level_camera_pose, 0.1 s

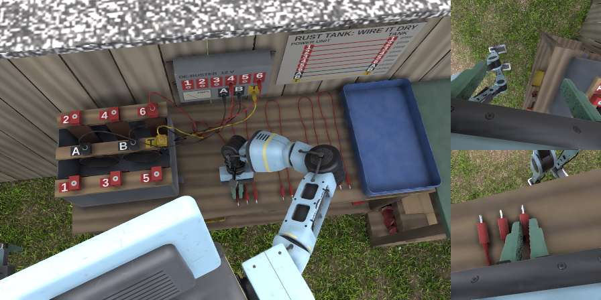R 52 1299 269, 6 83 -55, -99 0 -12, 12. L -522 974 -3, 1 100 0, -9 0 100, 110. Base. Camera 2075, 1 95 32, 100 -1 0
R513825317506583445401500488012 L370744249501600500491500600110 B500500500

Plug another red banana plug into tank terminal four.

R513823317506583445401500488000 L370743249
